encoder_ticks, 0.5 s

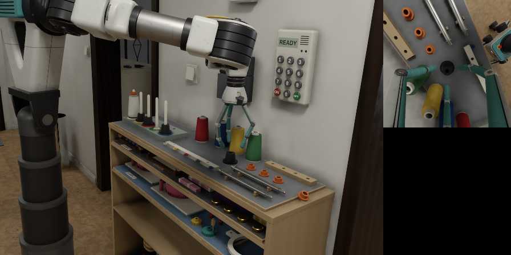R joints 70 63 -85 110 76 -81 -60, 525 -347 80, 0 0 -100, -30 95 0, 63, tips 0 -38 199, 33 19 199, -33 19 200. Torso joints 437. Base. Camera -459 -1007 477, 73 63 -28, 66 -75 3
2843,2769,1082,3297,2918,1130,1360,63,0,-38,199,33,19,199,-33,19,200,437,0,0,2048

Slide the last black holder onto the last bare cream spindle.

2826,2759,1075,3283,2901,1149,1360,53,0,-33,199,29,17,199,-27,16,200,437,0,0,2048
